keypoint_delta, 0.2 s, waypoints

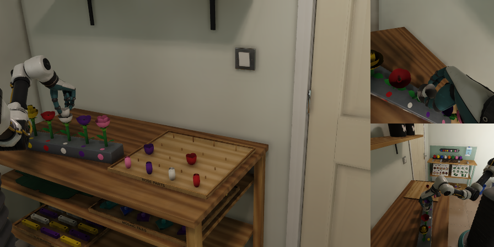R -509 503 1502, 1 100 0, 42 0 91, 33, tips 15 22 124, 24 69 125, 6 71 125, -10 41 60, -21 40 54. Base. Camera 693, -2 37 93, 100 5 0

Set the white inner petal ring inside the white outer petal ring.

R500504500506500513494500487t501508498i499496499m500496499r500500500l500500500 B500499500
